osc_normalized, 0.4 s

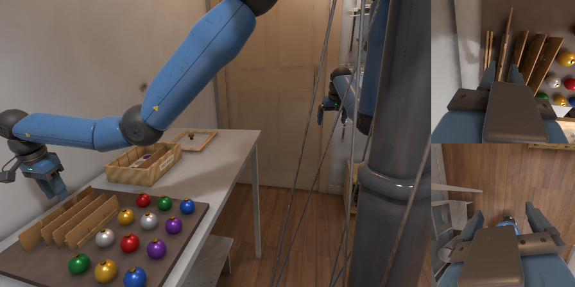R 412 -431 81, 29 -19 -94, -54 -84 0, 94. L 418 673 110, 11 -12 -99, -74 -67 0, 34. Base. Camera -371 536 477, 84 -40 -37, -46 -88 -9

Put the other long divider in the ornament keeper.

[0.000, 0.000, 0.000, 0.000, 0.000, 0.000, -1.00, -0.020, 0.033, -0.022, 0.000, 0.000, 0.000, 0.27, 0.000, 0.000, 0.000]
